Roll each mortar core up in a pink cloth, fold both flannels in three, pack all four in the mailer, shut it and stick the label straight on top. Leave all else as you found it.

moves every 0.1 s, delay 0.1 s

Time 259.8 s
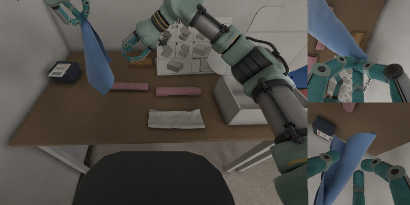C550 R477568366430571500501500400028t500459647i510506647m489506647e570554325 L444536366499579561423460550005t500504644i511493647m489492648e390521298 E500550

R530498487500500481500 L509514513497500500500
R528499486500500483500 L507513509497500500500
R525502485500500485500 L506511505497500500500
R523504484500500486500 L505509504
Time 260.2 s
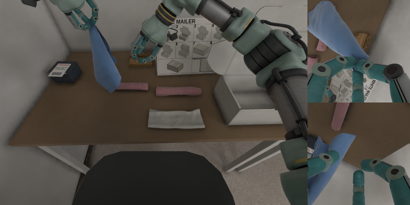C550 R488569362447585500501500400028t500459647i510506647m489506647e574544324 L447542371499582558423463551005t500504644i511493647m489492648e394523302 E500550

R521506484500500486500 L506508503498500500500
R521507484500500487500 L505508503498500500500
R520509483500500487500 L505508503498500500500
R520510483500500488500 L505508503498500500500
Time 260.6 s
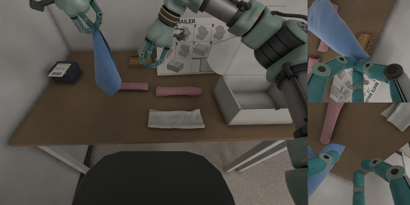C550 R496571356461592500501501400028t500459647i510506647m489506647e577538323 L448546372499583555423465553005t500504644i511493647m489492648e395524304 E500550

R519511482499500488500 L505508502497500500500
R518511482499499488500 L504509502497500500500
R516511483500499488500 L503512501496500500500
R515511484500500488500 L503516499495500500500
